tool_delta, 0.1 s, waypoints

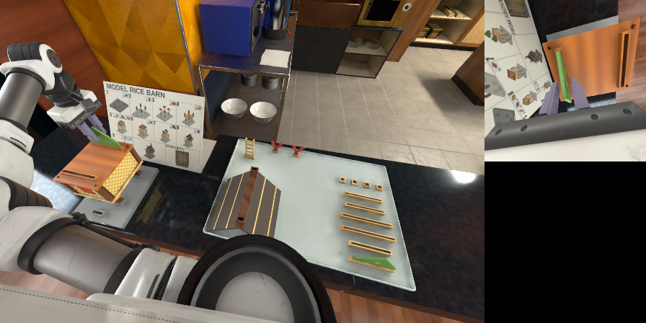R -455 415 433, 0 100 0, -23 0 -97, 24. Base. Head 8 52. Camera 650, 0 79 61, 100 0 0

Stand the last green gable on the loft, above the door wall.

R500500485500500499500 B500500500 E498500
